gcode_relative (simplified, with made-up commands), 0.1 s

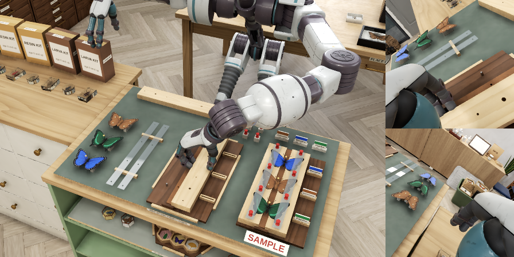R 540 -428 233, 0 0 -100, 100 0 0, 119, tips 21 -14 152, 30 130 154, 6 130 155. L 874 89 60, -2 14 -99, 1 99 14, 43, tips 21 -30 153, 34 -93 155, 9 -93 154. Base. Camera 1681 393 988, -69 -28 -67, -38 93 0

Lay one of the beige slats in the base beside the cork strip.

T2 G91 G1 X0.0 Y0.0 Z0.0 A0.0 B0.0 C0.0 S29.2
T2 M100 (thumb) -1.0 9.1 1.0
T2 M100 (index) 0.0 -4.0 0.0
T2 M100 (middle) 0.1 -4.0 0.0
